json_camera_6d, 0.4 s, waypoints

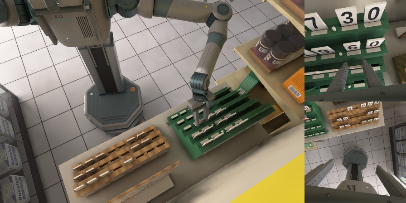R -260 -215 659, -2 43 90, -99 12 -7, 128. L 258 102 1018, 20 73 65, -88 43 -21, 43. Base. Camera 1150, 1 -43 -90
{"right": {"position": [-0.260, -0.215, 0.659], "rotation": [0.143, 0.896, -0.421, -0.990, 0.123, -0.074], "gripper": 0.128}, "left": {"position": [0.258, 0.102, 1.018], "rotation": [0.436, 0.532, -0.725, -0.878, 0.427, -0.215], "gripper": 0.043}, "base": [0.000, 0.000, 0.000]}

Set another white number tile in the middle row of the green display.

{"right": {"position": [-0.260, -0.215, 0.660], "rotation": [0.143, 0.895, -0.422, -0.990, 0.123, -0.073], "gripper": 0.128}, "left": {"position": [0.256, 0.107, 1.027], "rotation": [0.436, 0.531, -0.727, -0.878, 0.427, -0.214], "gripper": 0.033}, "base": [0.000, 0.000, 0.000]}
